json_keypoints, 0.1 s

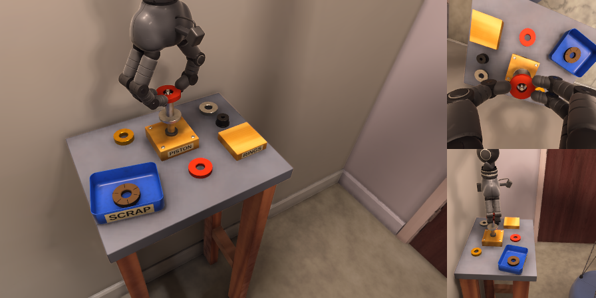R 836 -19 126, -1 0 -100, 0 100 0, 35, tips 0 -30 159, 15 27 160, -15 28 160. Camera 428 280 476, 47 -54 -70, -72 -69 5
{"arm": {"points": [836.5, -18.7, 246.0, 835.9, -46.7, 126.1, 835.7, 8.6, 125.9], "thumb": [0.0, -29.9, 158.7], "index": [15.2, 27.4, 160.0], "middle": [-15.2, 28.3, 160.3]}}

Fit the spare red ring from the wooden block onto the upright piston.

{"arm": {"points": [836.6, -18.8, 230.5, 836.1, -39.0, 110.6, 836.0, 0.8, 110.5], "thumb": [0.0, -14.9, 150.8], "index": [15.2, 15.4, 155.0], "middle": [-15.2, 15.3, 154.3]}}
